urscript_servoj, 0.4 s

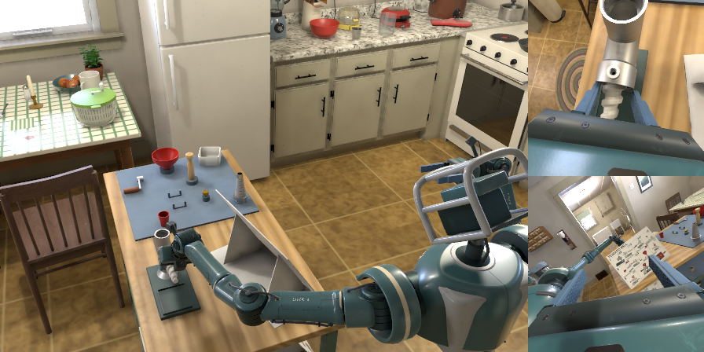R joints 39 37 8 122 -69 77 0, 385 -160 411, 24 97 -7, 93 -25 -28, 110. L joints 71 61 -61 50 -107 60 -18, 601 621 123, 52 18 -84, -1 -98 -21, 54. Torso joints 357. Base. Camera -642 797 1248, 78 -31 -54, -37 -93 0
servoj([0.6813, 0.6405, 0.1445, 2.1370, -1.2056, 1.3381, 0.0048]) # right
rq_move(0) # right
servoj([1.2318, 1.0734, -1.0720, 0.8729, -1.8696, 1.0406, -0.3063]) # left
rq_move(130) # left
set_torso([0.357])
set_base([0.000, 0.000, 0.0000])

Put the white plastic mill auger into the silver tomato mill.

servoj([0.6813, 0.6401, 0.1438, 2.1358, -1.2061, 1.3383, 0.0038]) # right
servoj([1.2660, 1.1701, -1.0595, 1.0349, -1.8848, 1.1229, -0.2380]) # left
rq_move(127) # left
set_base([0.000, 0.000, 0.0002])
